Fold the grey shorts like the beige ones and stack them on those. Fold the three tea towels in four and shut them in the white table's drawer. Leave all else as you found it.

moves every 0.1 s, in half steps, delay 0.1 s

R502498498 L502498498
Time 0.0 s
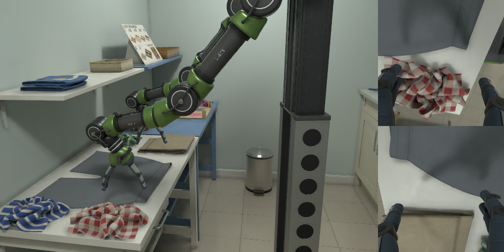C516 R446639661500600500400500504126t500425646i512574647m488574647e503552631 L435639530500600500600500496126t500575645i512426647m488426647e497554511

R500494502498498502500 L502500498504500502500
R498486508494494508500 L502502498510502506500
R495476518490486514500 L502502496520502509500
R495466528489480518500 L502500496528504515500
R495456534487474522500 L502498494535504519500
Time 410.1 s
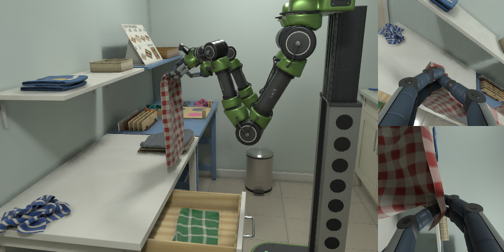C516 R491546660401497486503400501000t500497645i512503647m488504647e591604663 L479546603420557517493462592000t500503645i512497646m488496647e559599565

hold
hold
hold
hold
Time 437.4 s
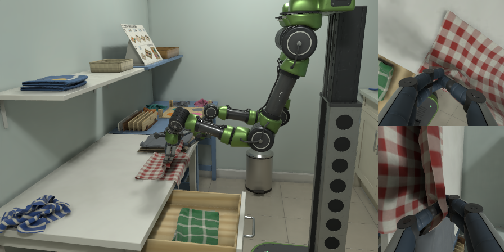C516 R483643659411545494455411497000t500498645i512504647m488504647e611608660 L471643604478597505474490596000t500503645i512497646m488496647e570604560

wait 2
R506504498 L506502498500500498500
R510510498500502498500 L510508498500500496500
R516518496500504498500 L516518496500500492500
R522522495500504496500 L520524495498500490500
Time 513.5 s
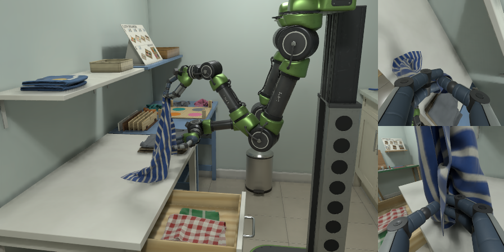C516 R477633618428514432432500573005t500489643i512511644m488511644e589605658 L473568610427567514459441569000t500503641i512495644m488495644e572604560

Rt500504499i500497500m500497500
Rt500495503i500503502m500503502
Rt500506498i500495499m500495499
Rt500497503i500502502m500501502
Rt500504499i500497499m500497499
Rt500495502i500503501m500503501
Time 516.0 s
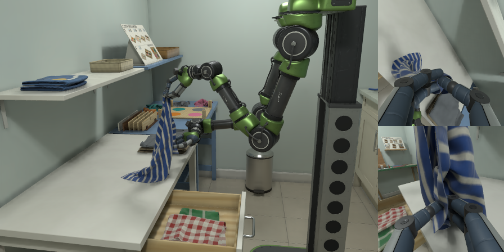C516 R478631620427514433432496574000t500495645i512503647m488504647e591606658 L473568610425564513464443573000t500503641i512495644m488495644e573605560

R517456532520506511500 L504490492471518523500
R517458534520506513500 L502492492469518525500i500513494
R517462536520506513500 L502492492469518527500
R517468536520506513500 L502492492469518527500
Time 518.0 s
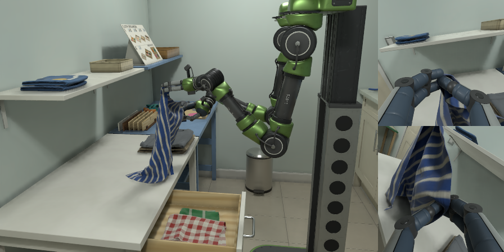C516 R488600647411518458458432560000t500495645i512503647m488503647e607608657 L472560603404511525527527592000t500503641i512496644m488495644e581607551

R505450522520506513500 L500492490469518525500
R505448520520506513500 L500490490469518525500
R503448518520506513500 L500490490469518525500
R503448518520506513500 L500490490469518527500
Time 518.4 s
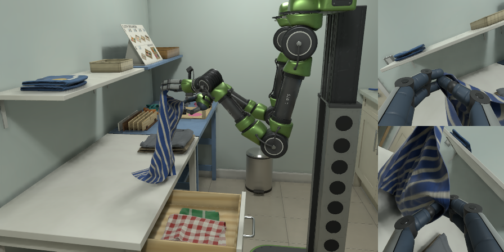C516 R488591651408516464466422552000t500495645i512502647m488503647e607608657 L471559602406503534531547582000t500503641i512496644m488495644e580607551

R500448516520506513500 L500490490469518527500
R500446514522506513500 L500490490469518525500
R498446512522506513500 L500490490469518525500
R498444512520506513500 L500490490469518525500
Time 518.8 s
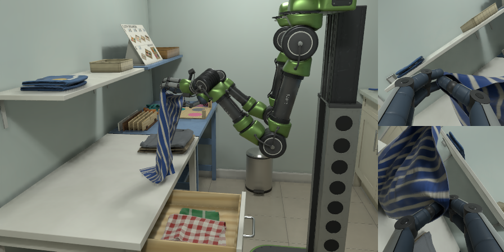C516 R488583654406513468474414543000t500495645i512502647m488503647e604608658 L471557601410496544531566568000t500503641i512496644m488495644e577607550

R496444512520506511500 L500490490471518525500
R496444510520506511500 L500490490471518525500
R494444508520506513500 L500490490469518525500
R494442506520506513500 L500492490469518525500
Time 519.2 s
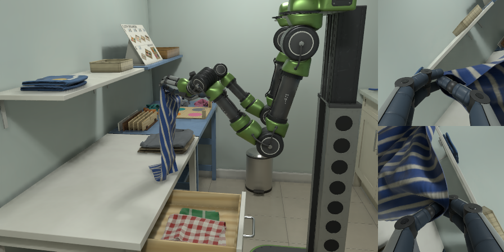C516 R487573656404510473481407533000t500495645i512502647m488503647e600607659 L471556599417492555526581552000t500503641i512496644m488495644e574606549

R494442506520506513500 L498490492469518525500
R494440504522506513500 L498490490469518525500
R494442504522506513500 L500488490469518525500
R492440504522506513500 L500488490469518525500
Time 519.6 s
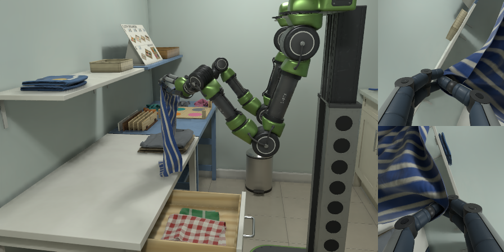C516 R485563657403505477490403522000t500495645i512502647m488503647e595606660 L470554598424491565518593533000t500503641i512496644m488495644e569605549

R492442502520506513500 L500490490469518525500
R492440502520508513500 L500490492469518527500
R492440498520506513500 L498490492469518527500
R490440498520506513500 L500488492471516525500
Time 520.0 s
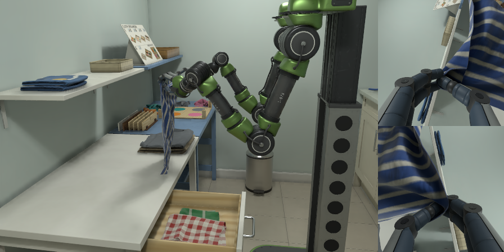C516 R483553657402500481498401510000t500495645i512502647m488503647e589605660 L470553597433493574506599514000t500503641i512496644m488495644e564603548

R492450498518506511500 L500490492475514521500
R494460498514504508500 L500492494480510517500
R498476498 L502494496488506510500
hold
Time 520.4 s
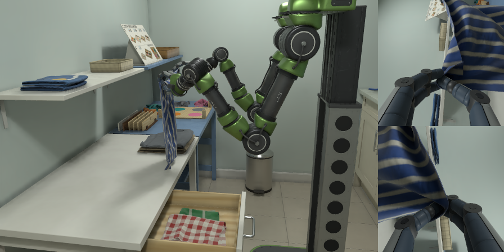C516 R482546657401497484503400501000t500495645i512502647m488503647e583603660 L470551596439496579496600502000t500503641i512496644m488495644e560602548

hold
R504498500
hold
hold
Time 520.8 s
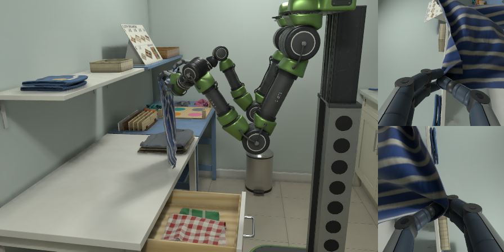C516 R482546657401497484503400501000t500495645i512502647m488503647e583603659 L470551596439496579495600501000t500503641i512496644m488495644e560602548

hold
hold
hold
hold
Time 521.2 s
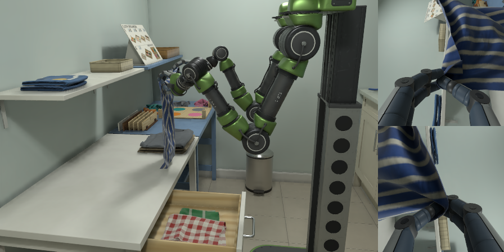C516 R482546657401497484503400501000t500495645i512502647m488503647e583603660 L470551596439496579495600501000t500503641i512496644m488495644e560602548

hold
hold
L502498500498502500500
hold
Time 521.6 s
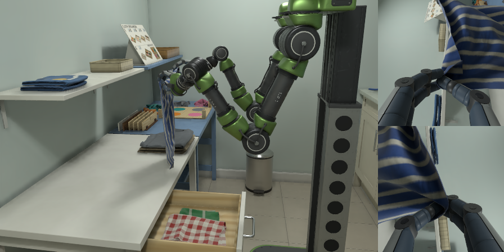C516 R482546657401497484503400501000t500495645i512502647m488503647e583603660 L470551596439496579495600501000t500503641i512496644m488495644e560602548

hold
hold
hold
hold
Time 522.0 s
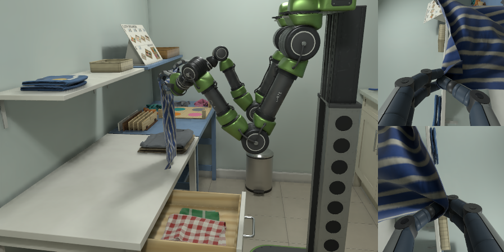C516 R482546657401497484503400501000t500495645i512502647m488503647e583603660 L470551596440497580496600500000t500503641i512496644m488495644e560601548

hold
hold
hold
hold
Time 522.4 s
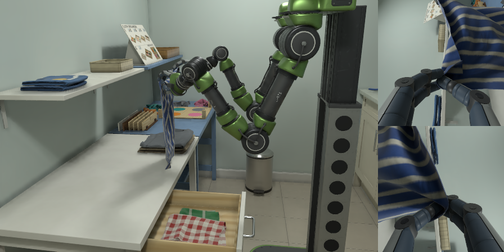C516 R482546657401497484503400501000t500495645i512502647m488503647e583603660 L470551596440497580496600500000t500503641i512496644m488495644e560601548

hold
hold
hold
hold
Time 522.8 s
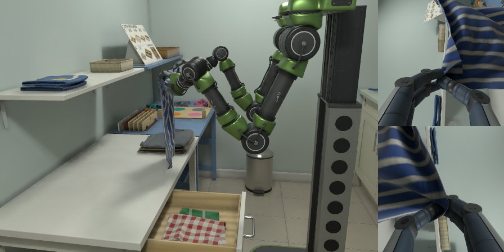C516 R482546657401497484503400501000t500495645i512502647m488503647e583603660 L470551596440497580496600500000t500503641i512496644m488495644e560601548

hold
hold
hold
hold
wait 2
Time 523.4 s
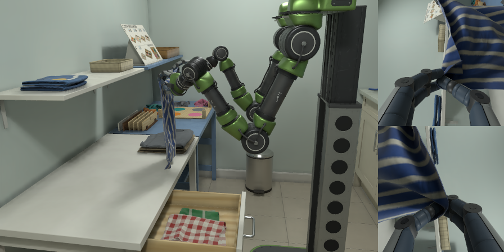C516 R482546657401497484503400501000t500495645i512502647m488503647e583603660 L470551596440497580496600500000t500503641i512496644m488495644e560601548

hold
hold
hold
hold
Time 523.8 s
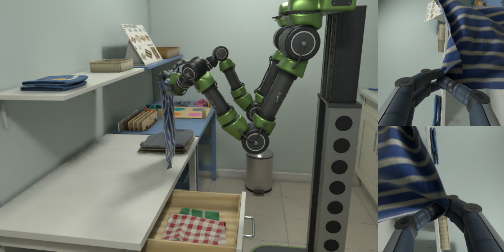C516 R482546657401497484503400501000t500495645i512502647m488503647e583603660 L470551596440497580496600500000t500503641i512496644m488495644e560601548

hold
R510500500500498502500 L508500498
R518502497500494500500 L514502496500502502500
R530504497502490500500 L524504493500506502500
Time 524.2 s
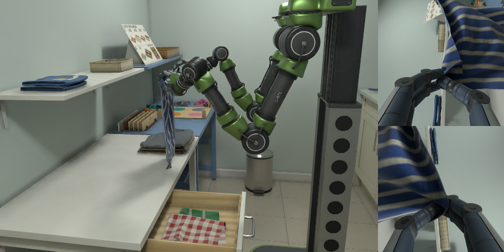C516 R483546657402497482503400501000t500495645i512502647m488503647e584603660 L470552596440497580495600500000t500503641i512496644m488495644e560602548

R540504497502486500500 L532506491500508502500
R546506495502484500500 L536506491500508500500
R548506495500482500500 L536506491500508500500
R548508495500482500500 L536508491500510500500
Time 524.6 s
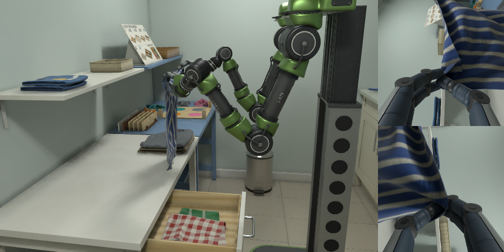C516 R489547656403497474503400500000t500495645i512502646m488503647e588604661 L476553594443497582495600501000t500503641i512496644m488495644e564603547

R546508495500482500500 L536508489500510500500
R544510495500482498500 L534510491498510500500
R540514495502484498500 L530514491498508500500
R530524497502490496500 L522524493498508498500
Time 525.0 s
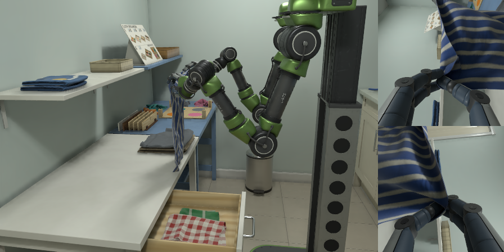C516 R497549655407498464502400501000t500495645i512502646m488503647e593606662 L481555593448497585495600500000t500503641i512496644m488495644e567604545

R520534497504496494500 L516534496500508494500
R512540500504498492500 L510542498500506492500
R508544500504500492500 L508546498498506490500
R508544500504500490500 L506546498498506490500
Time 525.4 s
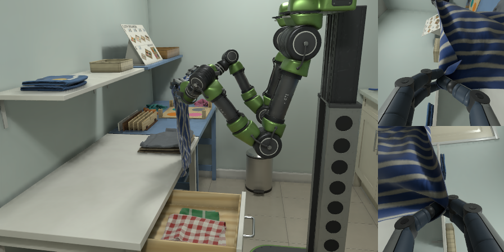C516 R499556655407502462498400499000t500495645i512502646m488503647e598607660 L483561592451499587499600500000t500503641i512496644m488495644e571605545

R508544500504500490500 L506544498498506490500
R506538500 L506536498498506492500
R506530500502500494500 L506528498498504494500
L504516498
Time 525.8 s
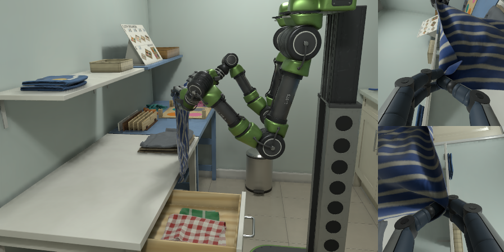C516 R500563655408507463493400497000t500495645i512502647m488503647e602608659 L484568592454503589504600499000t500503641i512496644m488495644e573606545

hold
hold
hold
hold
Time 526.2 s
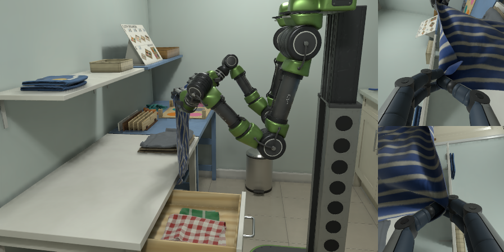C516 R500564655408508463492400497000t500495645i512502647m488503647e603608659 L484569592455503589505600499000t500503641i512496644m488495644e574606545

hold
hold
hold
hold
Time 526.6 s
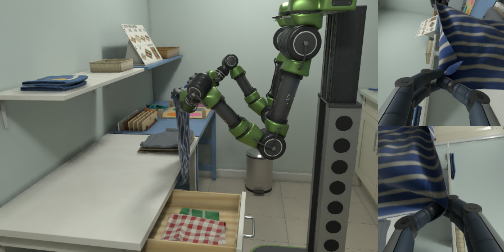C516 R500564655408508463492400497000t500495645i512502647m488503647e603608659 L484569592455503589505600499000t500503641i512496644m488495644e574606545

hold
hold
hold
hold
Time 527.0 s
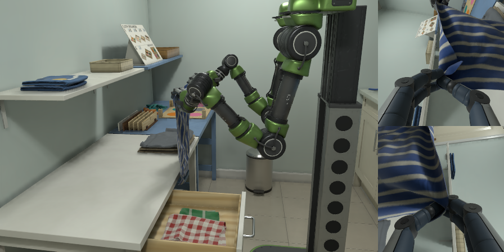C516 R500564655408508463492400497000t500495645i512502647m488503647e603608659 L484569592455503589505600499000t500503641i512496644m488495644e574606545

hold
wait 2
R500500500
R492502500 L494500502500502498500
R482502503502502500500 L482502503500502496500
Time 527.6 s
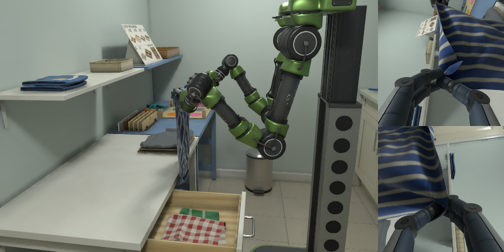C516 R500564655408508463492400497000t500495645i512502647m488503647e602608659 L484569592455503589505600499000t500503641i512496644m488495644e573606545

R466504505502504498500 L466504507500502494500
R452506507502506496500 L454508507500502492500
R444508510502508496500 L448508510500504490500
R442508512502508496500 L446510510498504490500
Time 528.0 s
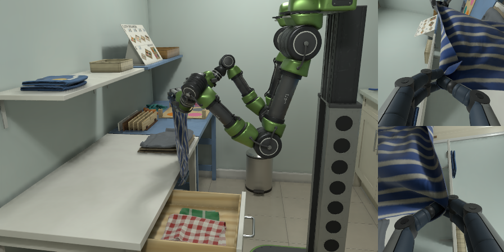C516 R494565656407510465491401496000t500495645i512502647m488503647e597607660 L478570593456505590509600498000t500503641i512496644m488495644e567604545

R442510510502508496500 L446510512498504488500
R444512510502508496500 L446510512498502488500
R444514510502508494500 L446512512498502486500
R444516510502510494500 L446516510498502486500
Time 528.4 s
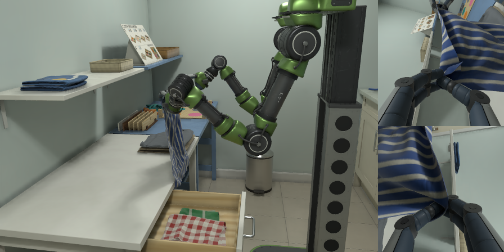C516 R483567658406513469488401496000t500495645i512502647m488503647e590605660 L468573595459509591515599497000t500503641i512496644m488495644e557600545

R444516512502510494500 L446518510498502486500
R446518510502508494500 L448518510498500486500
R448522510502508494500 L450520509498500486500
R452528509502506494500 L454526509498500486500
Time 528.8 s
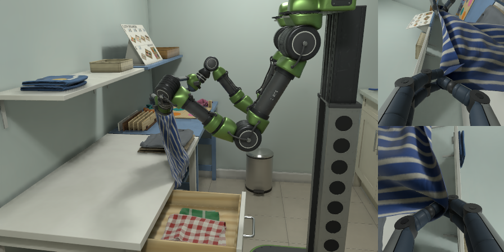C516 R473570659405517474484401495000t500495645i512502647m488503647e584603661 L459576597461513591524597496000t500503641i512496644m488495644e549596546

R454534509502506494500 L456532509498500486500
R456536509502506494500 L458538509496500486500
R458538509502506494500 L460540507496500486500
R458540507502506494500 L460540507496500486500
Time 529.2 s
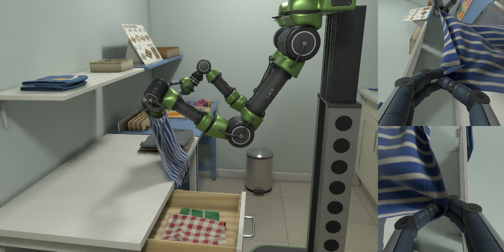C516 R465576661405520478480402495000t500495645i512502647m488503647e580602661 L451582598462518591532595494000t500503641i512496644m488495644e543593547

R458540507502504494500 L460540507498500486500
R458540507502504494500 L460540509498500486500t500485492
R460542509502504494500 L460542507498498488500
R462544509502504494500 L462542507498498488500
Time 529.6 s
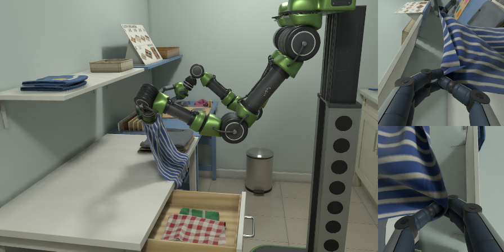C516 R457584662405524480476403495000t500495645i512502647m488503647e577600661 L444589600464522591539592493000t500503641i512496644m488495644e538589548

R462544509502504492500 L462544507498498490500i500514493m500514493
R462542507502504492500 L464542507498500490500t500484491
R462544507502504492500 L464544507498500490500
R462544507502504492500 L464544507498500492500
